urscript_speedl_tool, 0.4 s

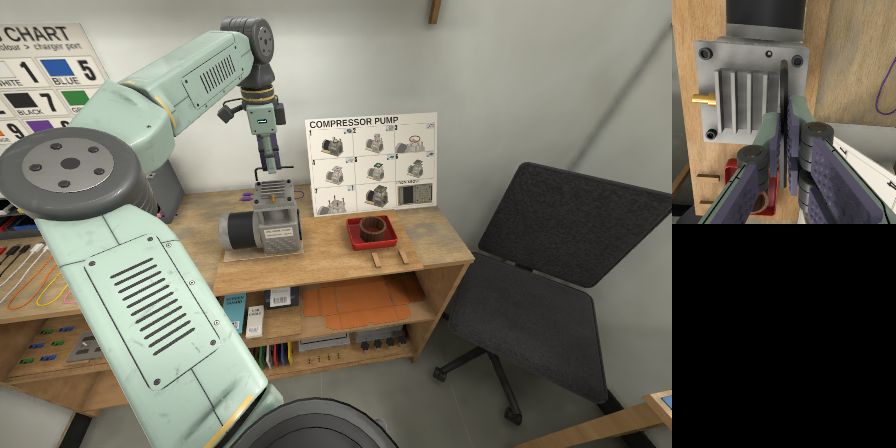R -155 311 551, 0 100 0, -23 0 97, 4. Base. Head -11 42. Camera 552, 0 67 74, 100 0 0

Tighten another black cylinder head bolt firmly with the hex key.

speedl(in_tool([-0.001, 0.025, 0.024, 0.01, -0.02, 0.03]), a=5)
rq_move(255)
set_base([0.000, 0.000, 0.000])
set_head([0.00, 0.00])
